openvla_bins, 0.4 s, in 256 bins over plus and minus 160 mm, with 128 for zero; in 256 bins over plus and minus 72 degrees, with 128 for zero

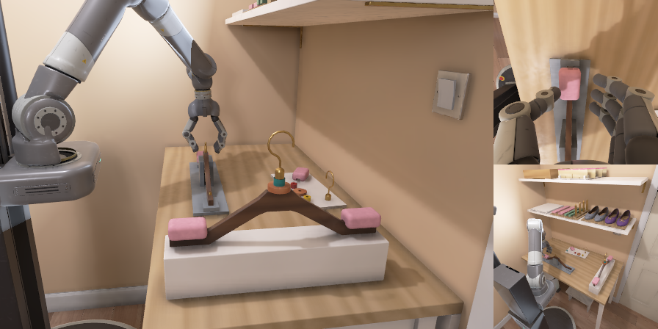R -149 -69 1397, 2 95 32, 99 -7 14, 55, tips 0 -40 175, 30 39 178, 0 39 178, -30 39 178. Base. Camera 470, 2 -95 -32

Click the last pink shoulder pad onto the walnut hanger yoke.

203 127 102 128 140 134 103 128 128 128 128 128 128 128 128 128 128 128 128 128 128 128
